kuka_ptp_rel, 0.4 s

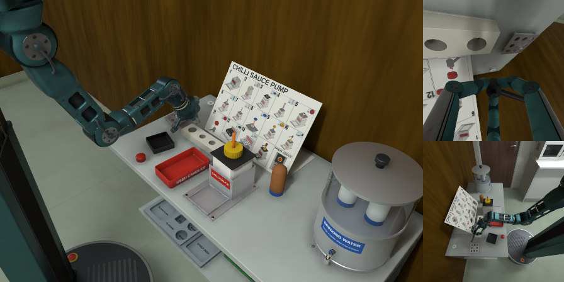R joints -32 16 90 -10 -78 -61, 512 321 110, 33 72 -61, -36 70 62, 17, tips 0 -16 150, 15 9 150, -15 9 150. Torso joints 701. Base. Camera 310 -855 907, 18 76 -62, 97 -23 1

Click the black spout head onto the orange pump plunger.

PTP_REL {A1 2.21, A2 -0.76, A3 2.61, A4 4.02, A5 -3.99, A6 31.99}
GRIP(34.2)
